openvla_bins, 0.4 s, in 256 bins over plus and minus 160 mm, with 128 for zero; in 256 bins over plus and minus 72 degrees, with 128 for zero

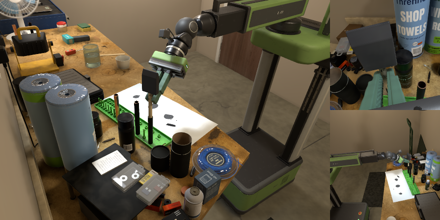R -38 -35 742, -42 87 -25, -87 -31 39, 10. Camera 572, 3 -82 -57

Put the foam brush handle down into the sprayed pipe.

127 145 140 128 128 128 0
